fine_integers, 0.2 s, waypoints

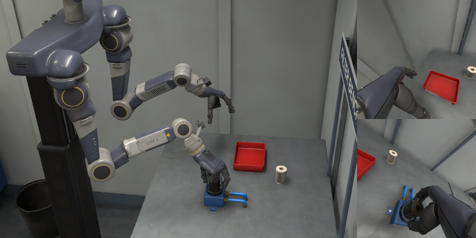R 488 -64 939, -1 -1 -100, 97 -24 -1, 50, tips 14 13 124, 24 79 125, 5 78 125, -10 42 56, -22 42 51. L 471 232 1037, 28 -22 -93, -62 -78 0, 96, tips 15 12 123, 24 -105 124, 6 -106 125, -10 -40 66, -22 -39 60. Base. Camera 700 -1375 2014, -21 83 -52, 98 21 -5
48818,-6396,93866,-24690,-19398,183,5011,1362,1319,12430,2388,7879,12542,545,7780,12521,-1010,4241,5584,-2188,4162,5103,47090,23221,103682,28096,-9842,5190,9600,1506,1228,12299,2390,-10538,12435,595,-10616,12531,-1000,-3982,6615,-2169,-3902,5966,0,0,0

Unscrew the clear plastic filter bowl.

48842,-6217,93810,-19882,-24291,78,3511,1809,4865,11523,2172,6075,12229,553,6094,12030,-1073,4280,5532,-2121,4080,5176,47114,23257,103660,28100,-9836,5187,9600,1501,1195,12309,2311,-10564,12424,600,-10617,12530,-1004,-3989,6611,-2151,-3901,5949,-2,0,0
